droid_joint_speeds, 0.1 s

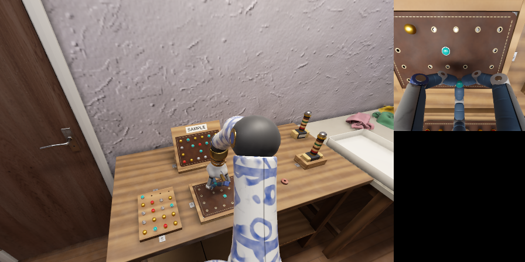R joints 23 32 8 105 -7 44 -70, 497 -127 54, 0 0 -100, 52 86 0, 11, tips 0 -13 132, 12 7 132, -11 7 132. Torso joints 537. Base. Camera 24 123 729, 78 -26 -57, -32 -95 0

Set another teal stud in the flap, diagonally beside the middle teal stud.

[0.36, 0.08, -0.03, -0.11, 0.01, 0.03, -0.40, 1.00, 0.000, 0.000, 0.000, 0.000, 0.000, 0.000, 0.000, 0.000, 0.000, 0.000, 0.000, 0.000, 0.00]
